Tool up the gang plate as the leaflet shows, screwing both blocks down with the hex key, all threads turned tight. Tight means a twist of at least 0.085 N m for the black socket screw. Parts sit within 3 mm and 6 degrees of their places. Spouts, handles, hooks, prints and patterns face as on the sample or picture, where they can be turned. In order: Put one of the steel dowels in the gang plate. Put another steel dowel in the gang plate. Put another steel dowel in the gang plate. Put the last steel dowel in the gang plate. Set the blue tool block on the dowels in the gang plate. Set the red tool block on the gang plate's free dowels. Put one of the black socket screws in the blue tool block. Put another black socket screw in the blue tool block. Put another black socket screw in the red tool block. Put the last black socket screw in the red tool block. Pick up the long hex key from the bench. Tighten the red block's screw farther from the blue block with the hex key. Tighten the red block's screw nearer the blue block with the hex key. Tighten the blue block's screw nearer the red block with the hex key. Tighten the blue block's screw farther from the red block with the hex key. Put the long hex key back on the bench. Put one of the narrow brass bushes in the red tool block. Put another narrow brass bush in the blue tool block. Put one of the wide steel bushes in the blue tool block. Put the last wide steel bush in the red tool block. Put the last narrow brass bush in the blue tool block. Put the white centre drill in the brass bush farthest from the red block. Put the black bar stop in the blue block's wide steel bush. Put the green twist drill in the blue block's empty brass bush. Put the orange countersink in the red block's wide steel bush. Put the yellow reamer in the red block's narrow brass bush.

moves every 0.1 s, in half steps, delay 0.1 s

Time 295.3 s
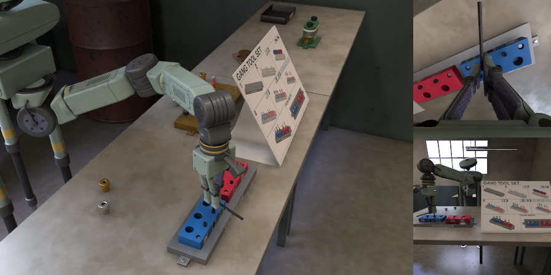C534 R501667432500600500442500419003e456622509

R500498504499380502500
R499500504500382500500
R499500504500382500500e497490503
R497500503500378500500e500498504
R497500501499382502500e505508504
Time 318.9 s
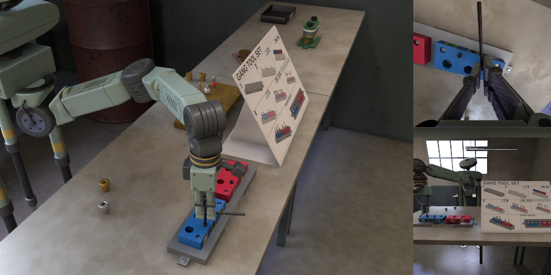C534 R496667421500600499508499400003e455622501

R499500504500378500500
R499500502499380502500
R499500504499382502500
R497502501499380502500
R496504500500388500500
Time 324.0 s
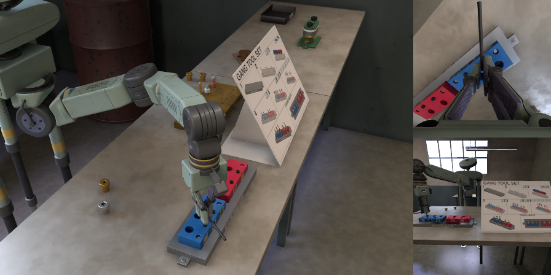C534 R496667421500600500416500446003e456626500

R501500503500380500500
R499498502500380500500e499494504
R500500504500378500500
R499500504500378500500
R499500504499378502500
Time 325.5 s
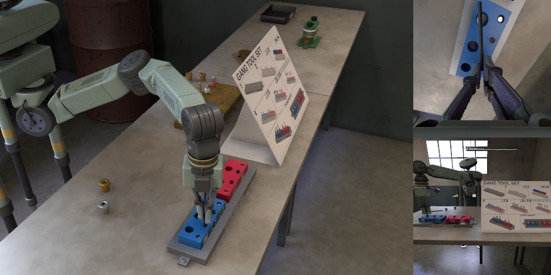C534 R495669422500600499600500493003e453618502

R503506499502598501500
R503506499500618500500
R503506499500620500500
R503506497500624500500
R503506497500622500500
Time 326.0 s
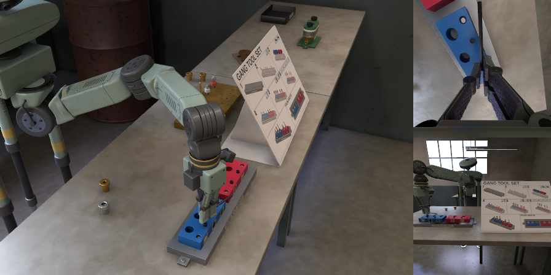C534 R496669422500600500558500419003e455621502

R501506496498622499500
R501506496498622499500
R500506494500624500500
R500506494500624500500
R500506496500624500500
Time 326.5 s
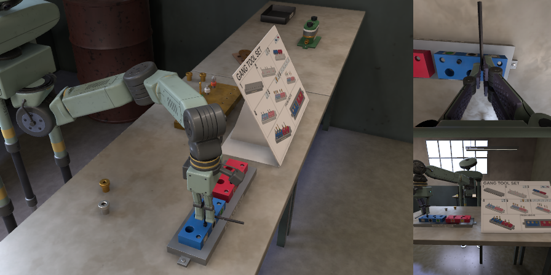C534 R496669421500600500454500411003e456625501

R498506495497622501500
R498506495497622501500
R496506494500622500500
R495506496500624500500
R495506496499626502500
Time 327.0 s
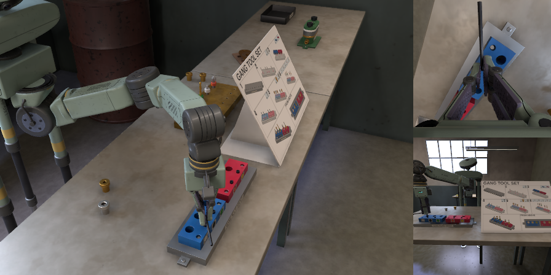C534 R496669421501600500400501500003e457628500

R494506498499626502500
R494506498499624502500
R496506500499622502500
R496506500499624502500
R496506500499622502500
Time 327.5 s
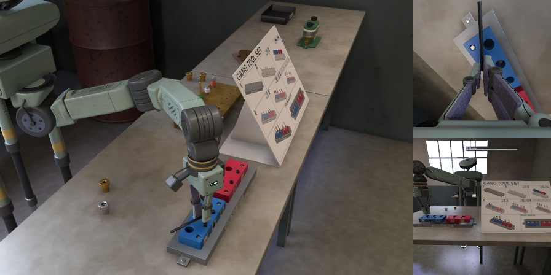C534 R495669421501600500456501590003e458631500

R496506500499624502500
R497504503502626501500
R497502503502616501500
R497496501501570503500
R497488501499516502500
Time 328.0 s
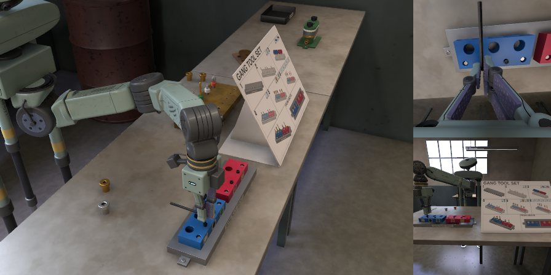C534 R495669422501600499555500583003e459632501

R496488499499454502500
R497492497499408502500
R501500496502384501500
R501502496500380500500
R501500496500380500500
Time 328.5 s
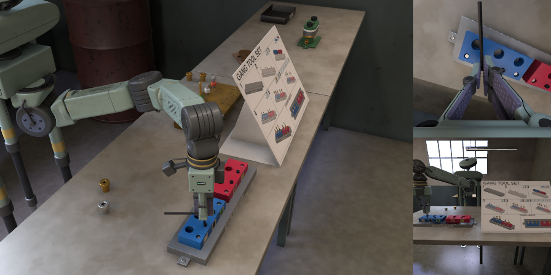C534 R495668421500600500483500599003e458630500

R503500499500382500500
R503500499499378502500
R503498499499382502500
R504498500500382500500
R503500499500382500500
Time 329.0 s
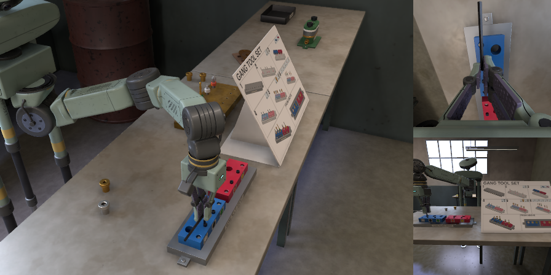C534 R495667421499600500409500541003e457629500

R502502501500380500500
R504500501500378500500
R502498501500380500500
R501500503500380500500
R501500503499378502500
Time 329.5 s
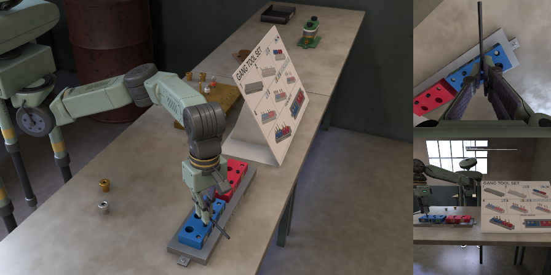C534 R496667421500600500422500438003e456626500

R500500504499382502500
R500500504500382500500
R500500504500378500500
R499500504500380500500
R499500502499382502500
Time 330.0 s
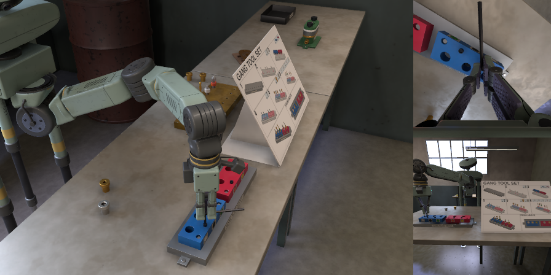C534 R496668422500600499519499402003e455623501

R497500501499380502500
R497500501502380501500
R497500501500380500500
R497504501500388500500
R497510501500430500500
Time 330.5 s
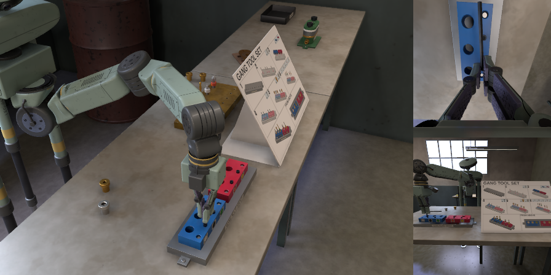C534 R495668422500600499598500481003e453617502

R498512499499474502500
R500510500
hold
hold
R500506500500550500500
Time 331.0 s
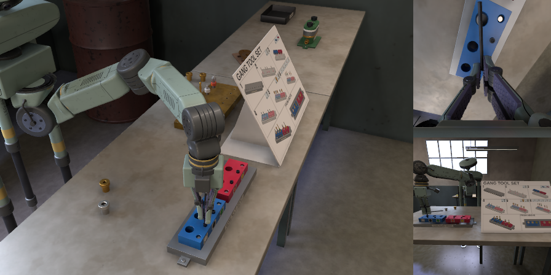C534 R495669422500600499600500493003e453617502

R503506499501598498500
R503506499501622498500
R503506497500620500500
R503506497500622500500
R503506497500626500500
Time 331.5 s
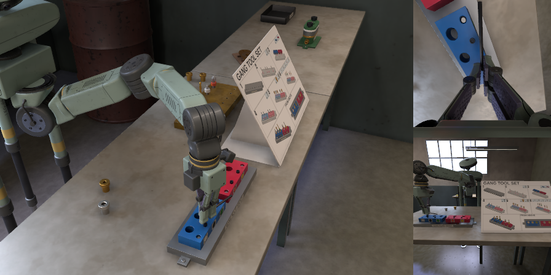C534 R496669422500600499559500419003e454621502

R502506494500624500500
R502506494500620500500
R500506494498624499500
R500506494498624499500
R498506493498622499500
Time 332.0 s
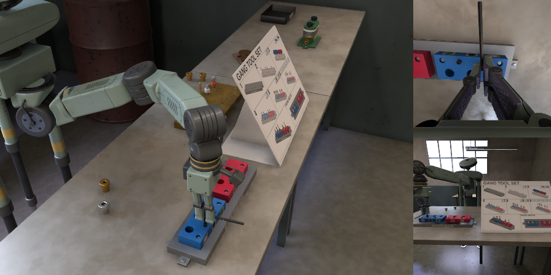C534 R496669421500600500453500412003e456625500

R498506495498622499500
R498506495497624501500
R496506494499624502500
R495506496500626500500
R495506496500624500500
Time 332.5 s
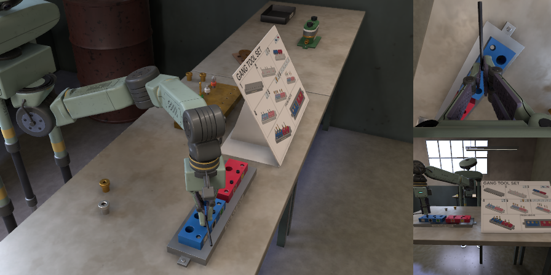C534 R496669421500600500400500502003e457628500

R494506498499622502500
R494506498499624502500
R494506500499622502500
R496506500499624502500
R496508500501624503500
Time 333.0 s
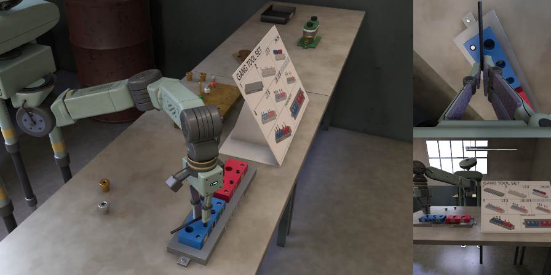C534 R495669421501600499465501594003e458631501

R496506500501624503500
R497506501502624501500
R497502503499616502500
R497496501499570502500
R498488499499518502500
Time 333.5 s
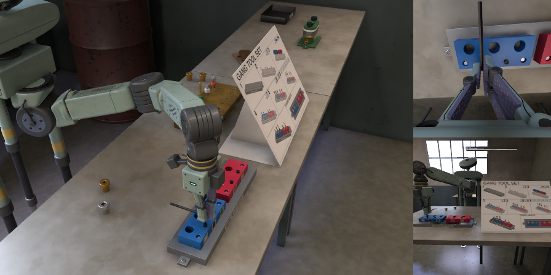C534 R495669422500600499557501582003e459633501

R496488499502454501500
R497494497500406500500
R501502496500386500500
R501500496499382502500
R501500498499378502500
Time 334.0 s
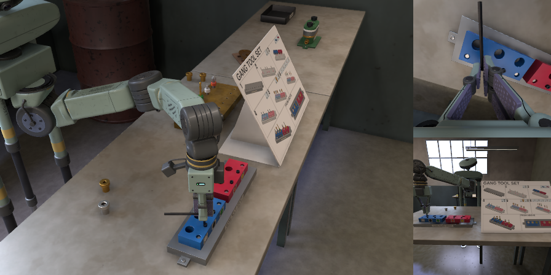C534 R495668421500600499494501600003e458631500

R503500499500380500500
R503500499500382500500
R503500497500380500500
R503500499499382502500
R503500499499382502500
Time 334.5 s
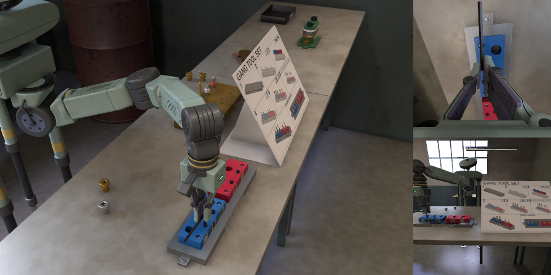C534 R495668420500600500409500541003e457628500

R504500501500378500500
R504500501500378500500
R503498503500382500500
R503500503500382500500
R501500503499382502500
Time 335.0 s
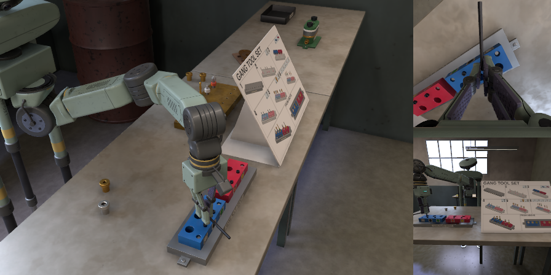C534 R496668421500600499422500437003e456626500

R501500503499382502500
R500498504500378500500
R499500504500378500500
R497500503500382500500
R499500502499380502500e497492501
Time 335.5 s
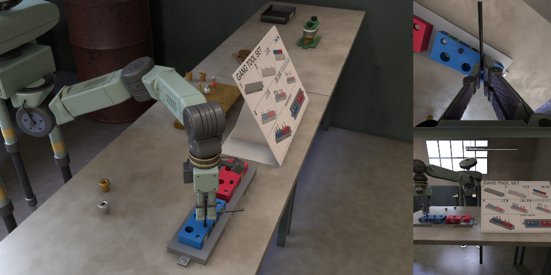C534 R496668422500600499521499402003e455622501

R499500502499382502500
R499500504499380502500
R497502501502378501500
R496504500502386501500
R496510499500428500500
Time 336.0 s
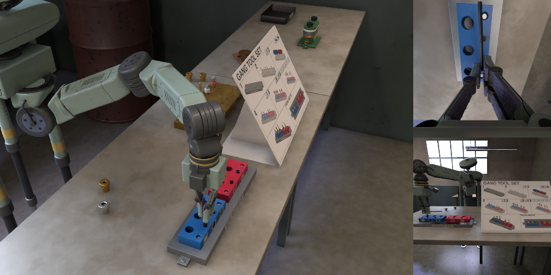C534 R496668422500600500596500472003e454619502

R500512500
R500510500499496502500
hold
hold
R500508500500548500500
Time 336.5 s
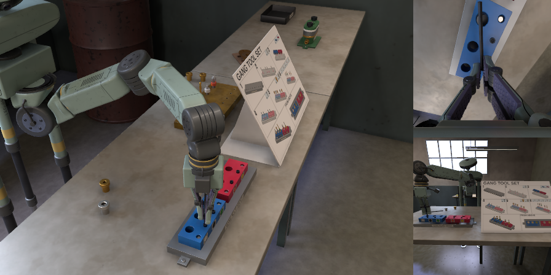C534 R495669422500600499600500494003e453618502

R503506499501596498500
R503506499500616500500
R503508497500616500500
R503508497500620500500
R501508496500620500500
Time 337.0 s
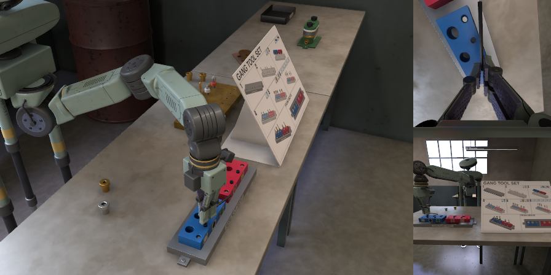C534 R496669422500600500552500414003e455622501

R501508496500618500500
R502508494498618499500
R500508494498616499500
R500508494498620499500
R498508493500618500500
